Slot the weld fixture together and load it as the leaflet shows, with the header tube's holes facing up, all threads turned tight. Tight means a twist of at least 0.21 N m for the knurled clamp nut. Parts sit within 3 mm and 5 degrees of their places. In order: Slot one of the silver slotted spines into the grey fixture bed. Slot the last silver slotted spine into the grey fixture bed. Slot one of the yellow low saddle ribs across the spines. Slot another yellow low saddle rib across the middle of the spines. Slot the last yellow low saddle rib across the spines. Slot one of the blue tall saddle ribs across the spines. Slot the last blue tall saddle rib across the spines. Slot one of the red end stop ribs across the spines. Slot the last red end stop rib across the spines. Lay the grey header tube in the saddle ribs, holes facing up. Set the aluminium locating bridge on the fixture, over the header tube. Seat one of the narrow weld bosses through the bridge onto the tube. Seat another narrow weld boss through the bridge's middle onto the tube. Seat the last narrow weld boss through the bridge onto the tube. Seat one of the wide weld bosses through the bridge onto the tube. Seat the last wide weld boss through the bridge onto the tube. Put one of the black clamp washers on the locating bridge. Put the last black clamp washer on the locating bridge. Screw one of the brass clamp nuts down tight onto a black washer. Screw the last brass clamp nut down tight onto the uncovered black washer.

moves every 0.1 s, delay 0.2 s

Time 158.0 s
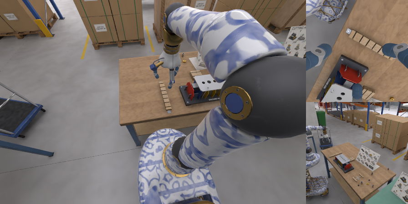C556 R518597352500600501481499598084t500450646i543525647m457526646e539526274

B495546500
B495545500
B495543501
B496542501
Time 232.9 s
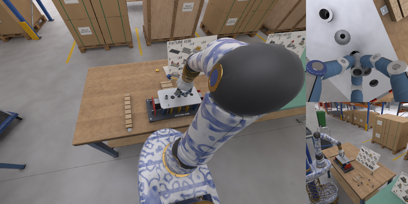C556 R542633359497599517576491564013t500488646i512507646m485508647e535527280

R499504500
R500502498
hold
R501501499
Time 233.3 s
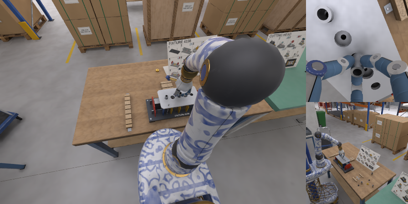C556 R541635359499599514576492565013t500488646i512507646m485508647e532527284

R501501498t499510496i489496495m518489489
R501501498499500500500
R500501498t499510495
R500501500497500499500
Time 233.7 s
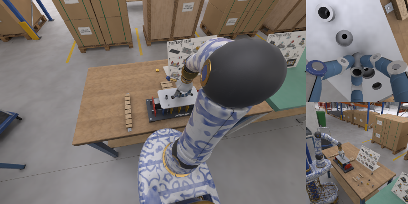C556 R542636358499599514576492565013t500487646i512507646m485508646e532527284

R500500501494500499500
R500501503492500499500
R499502504491500498500
R499502504492500498500t499510495
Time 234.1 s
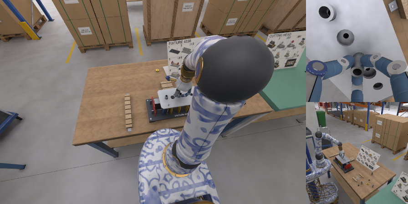C556 R542636358500600508576495565013t500488646i512507646m486509646e531528286

R499503503494500499500t499510495
R500504502496500500500t499509495
R501504501498500500500t499509495
R500505500t499509495
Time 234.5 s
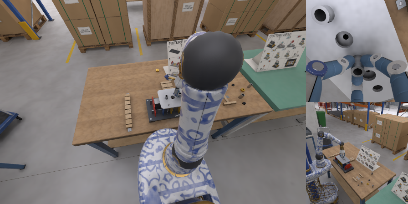C556 R541637359502600497576500565013t500488646i512507646m486509646e526530294

R500504500t499510496
R500503500t499510496m518488489
Rt499510495
Rt499511495i488496494m519488488
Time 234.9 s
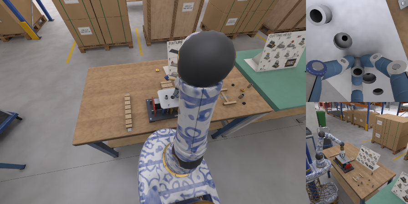C556 R541639359502600496576501565013t500487646i512507646m485508646e524531296

Rt499512493i485494492m521487486
Rt498514493i483493491m522486485
Rt499511495i486494493m518489489
R500500500t500504499i495498498m506496497
R500499500t500499500i501500500m499500500
Rt500498500i501501500m499501500
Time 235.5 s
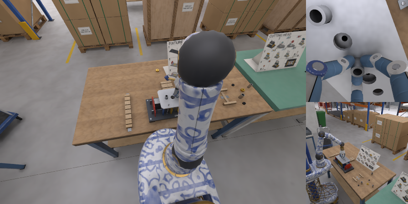C556 R541639359502600496576501565013t500487647i512507646m485509646e524531297

R500498500t500498500i502501500m499501500
R500497500t500498500i502502500m499501500
R500494500t500493500i505503500m496502500
R500488500t500488500i510506500m491505500
R500481500t500488500
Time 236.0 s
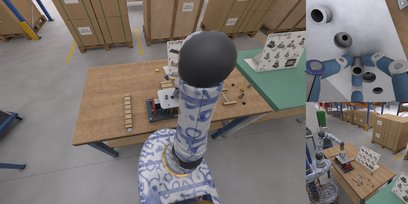C556 R541638359502600496576501565020t500484647i515509646m483510647e525531296

R500476500m495503500
R500476500
R500485500
hold
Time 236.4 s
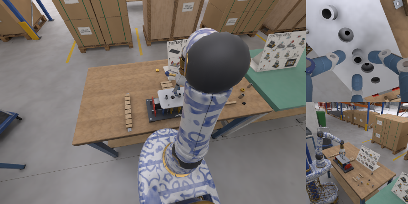C556 R541630359502600497576501565041t500471647i524514646m475515647e527529292

R500500500
hold
hold
B500496500
B500488500
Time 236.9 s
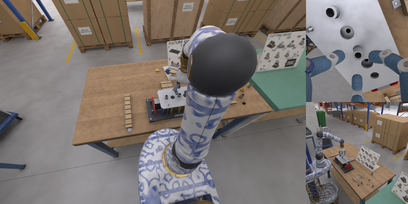C556 R541627359502600496576501565042t500471647i524514646m475515647e528529290

B500478500
B500470500
B500463500
B500456500
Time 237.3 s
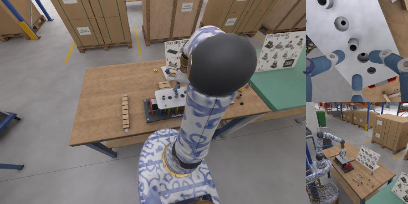C556 R541627359502600496576501565042t500471647i524514646m475515647e527529290

B499450500
B499446501
B500444501
B500442500
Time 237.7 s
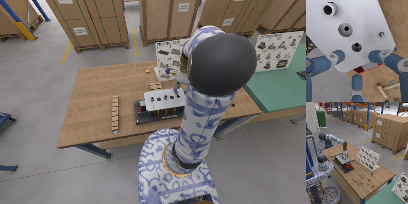C556 R541628359502600496576501565042t500471647i524514646m475515647e525529289

B500442500
B500444500
B500447500
B499452500
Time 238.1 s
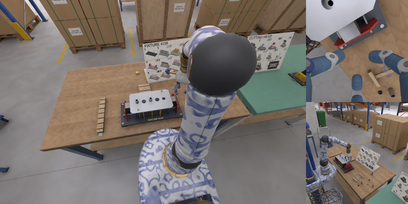C556 R541627359502600496576501565042t500471647i524514646m475515647e525529289

B499458500
B500465500
B500473500
B500481500
